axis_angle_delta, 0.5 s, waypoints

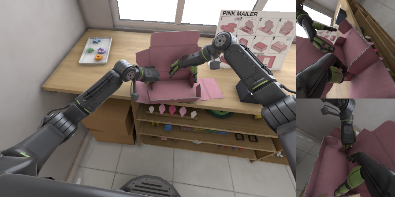R 590 -86 900, 2 1 -100, 18 98 1, 96, tips 15 -12 123, 21 106 124, 4 107 125, -12 107 121, -28 104 102. L 588 69 847, 48 10 -87, -32 95 -7, 0, tips 11 -42 124, 16 -54 126, 6 -45 63, -10 -43 56, -22 -42 51. Base. Head 8 53. Camera 93 11 1369, 60 8 -80, 14 -99 0

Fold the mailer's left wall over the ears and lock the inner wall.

right position: -1.6 -2.5 0.4; rotation: 0.13 -0.11 -0.99 28.0; thumb: 0.0 0.1 0.0; index: 0.0 0.0 0.0; middle: 0.0 -0.1 0.0; ring: 0.0 0.0 0.0; little: 0.0 0.0 0.0
left position: -0.3 0.0 -1.7; rotation: 0.41 0.88 -0.26 1.8; thumb: 0.8 -3.2 -1.6; index: 0.7 3.4 -1.9; middle: 0.0 0.0 0.0; ring: 0.0 0.1 -0.1; little: 0.1 0.0 0.0
base: 0.0 0.0 0.0
head: 0.1 -0.1
